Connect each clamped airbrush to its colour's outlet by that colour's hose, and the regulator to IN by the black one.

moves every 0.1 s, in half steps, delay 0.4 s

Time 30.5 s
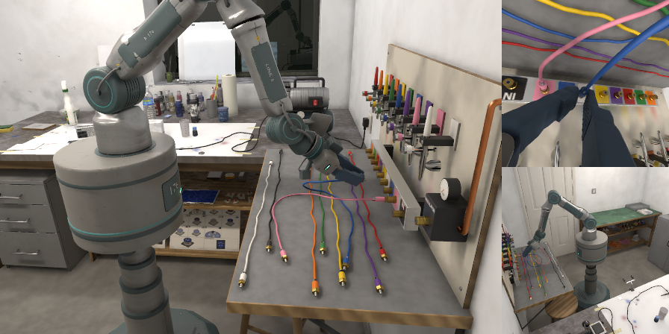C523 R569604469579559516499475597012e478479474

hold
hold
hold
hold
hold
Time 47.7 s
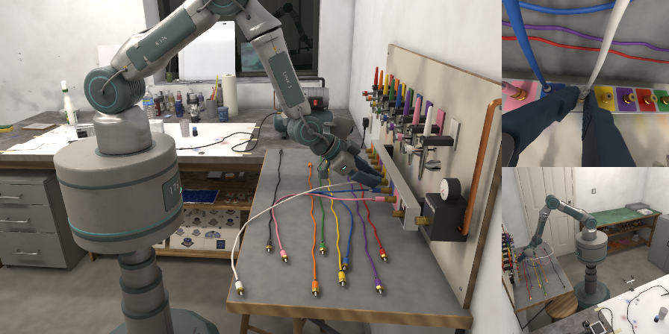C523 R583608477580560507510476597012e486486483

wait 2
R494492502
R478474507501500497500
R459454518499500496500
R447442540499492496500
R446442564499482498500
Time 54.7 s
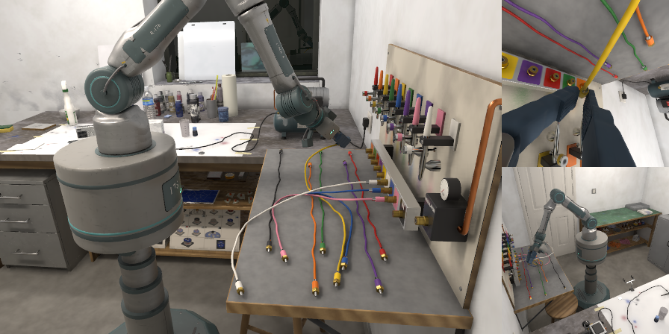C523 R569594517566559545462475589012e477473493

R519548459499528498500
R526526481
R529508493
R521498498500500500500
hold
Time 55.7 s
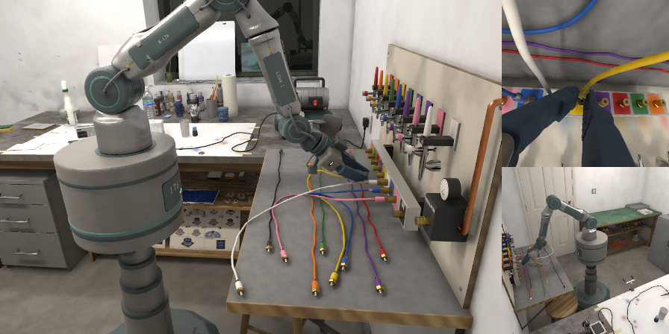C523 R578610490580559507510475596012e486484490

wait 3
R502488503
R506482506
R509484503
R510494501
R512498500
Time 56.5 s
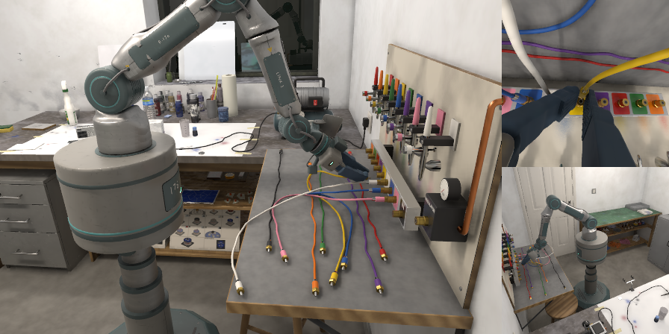C523 R578610490580559507510475596012e487485491

R511498498
R509496499
R508496497499500498490
R509496499
R513496498
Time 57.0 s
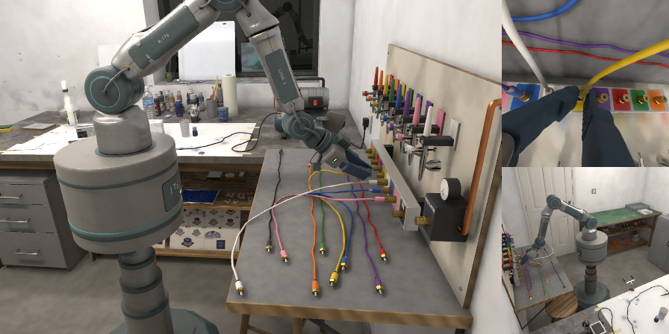C523 R581608490580559507510475596012e486484491

R516496499
R519494497
R524494496
R528494496
R531494496
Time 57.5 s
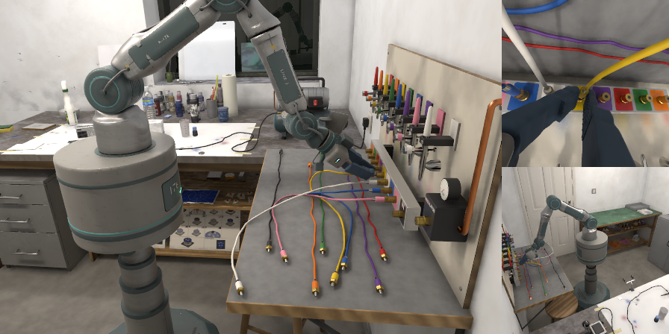C523 R583608490580560507510476597012e487485491

R533494495499500496504
hold
R525494498
R510500501
R498502501499502496510
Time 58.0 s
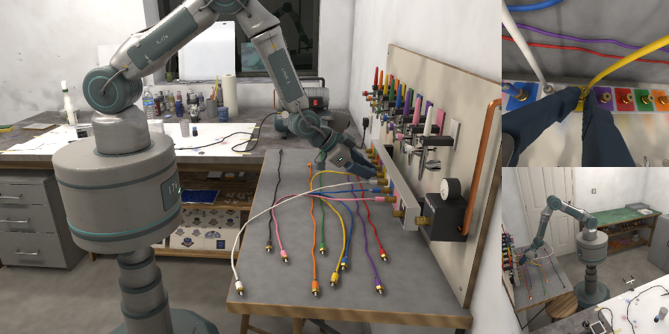C523 R583608490579561507511476596010e487486491

R488502503501502497503
R481502503
R482498502499500498500
hold
hold
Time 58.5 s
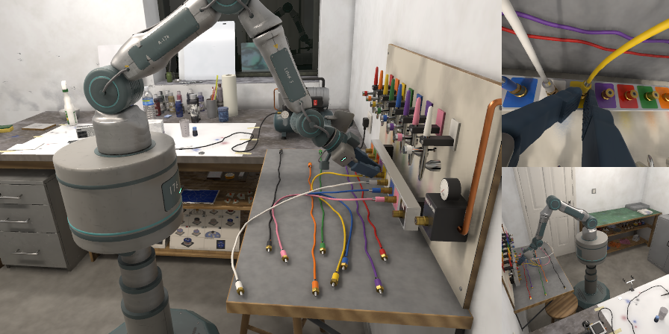C523 R586607490580560507510476596017e487486491

R487500502499500503497
hold
R489502502
hold
hold
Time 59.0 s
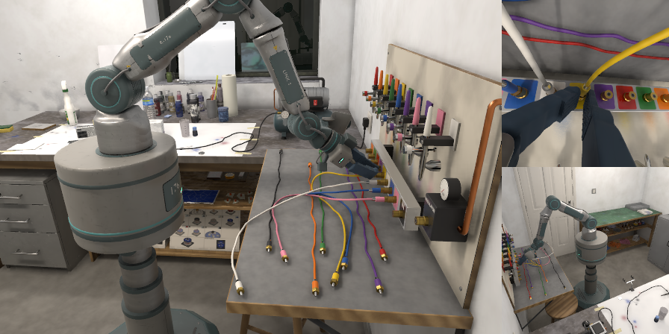C523 R585607490581558506510476597010e487485491

hold
R486496507501504502522
R482490512501506502500
R484490513
R493494504
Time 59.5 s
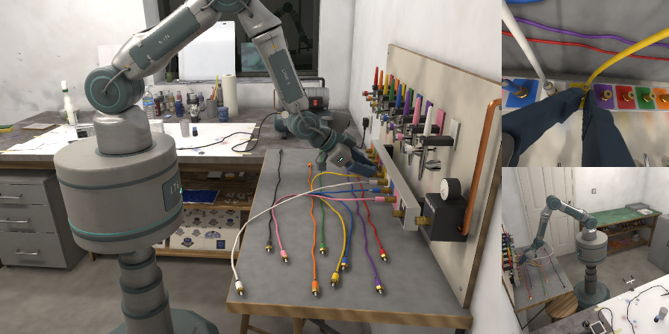C523 R584607490581559506510476597007e487485491

hold
hold
hold
hold
hold
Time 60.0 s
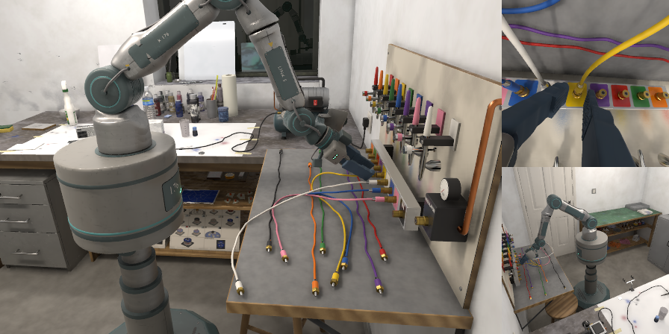C523 R582606492580559504513476596029e486483493

R498502501500502493497
R497506502498504487500
R498514501498502487500
R504516499499500491489
R504512495499498496500
R499504496499494498500
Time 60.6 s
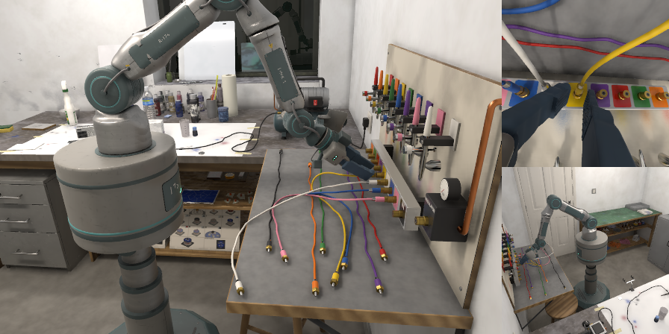C523 R582607492582557504513476596026e486484493

hold
hold
hold
R499498498500500500486
hold
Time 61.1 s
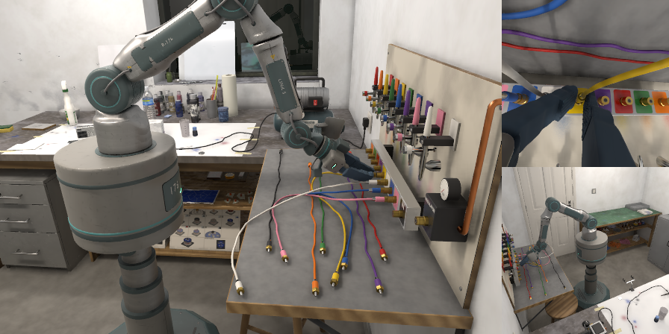C523 R582610491585553505510476597015e489488492

hold
hold
hold
hold
R497496499499500503500
R497496499500500507500
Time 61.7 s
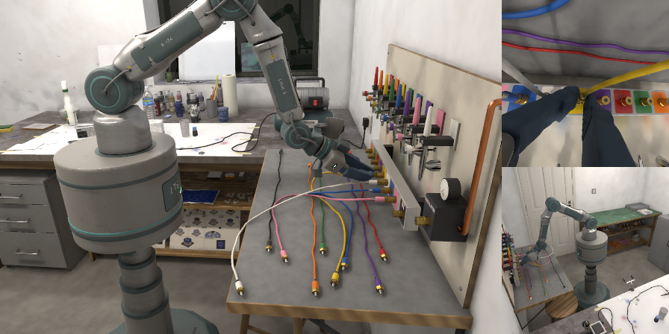C523 R582610491585553505509476597012e489488492

R497496499501498509500
R497496499501498509500
R497496499502500506500
R497496499499500503500
hold
R497496499500500500500
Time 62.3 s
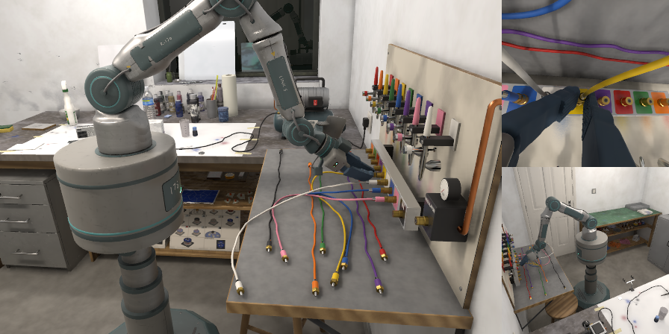C523 R582610491582556506510476597011e488487491

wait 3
R499496498
R503496498500498500500
R509496499
R515496497499500498500
R519496497
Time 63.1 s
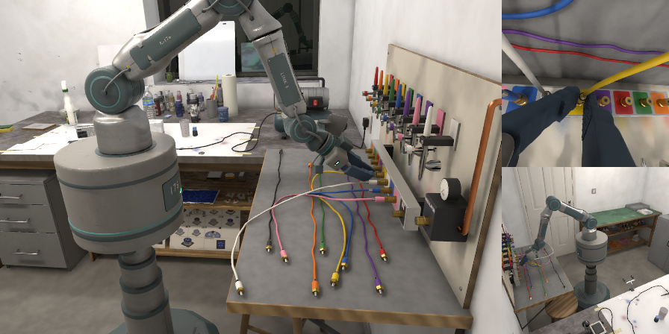C523 R582610491581559506510476596011e488486491

R524496496
hold
R524496496
hold
R515496497
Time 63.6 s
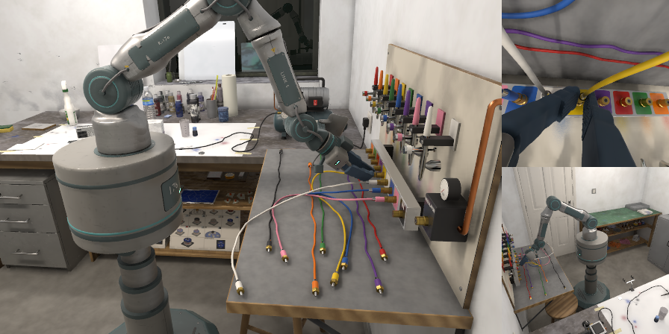C523 R582610491580560507510476597011e488487491

R509496499
R500496500
R494498502
R493498500
hold
hold
